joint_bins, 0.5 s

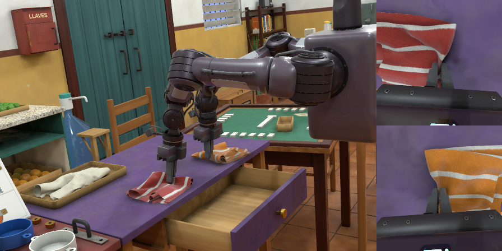R joints 97 13 -118 63 -68 9 -28, 620 -131 826, 12 -9 -99, -19 -98 6, 3. L joints 99 14 -121 69 -66 9 -28, 607 121 826, 14 9 -99, 11 -99 -7, 5. Torso joints 673. Base. Camera -303 1178 1341, 59 -77 -24, -80 -58 -11

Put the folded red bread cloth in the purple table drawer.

134 132 130 134 123 129 128 0 133 132 130 133 124 130 127 11 128 128 128 128
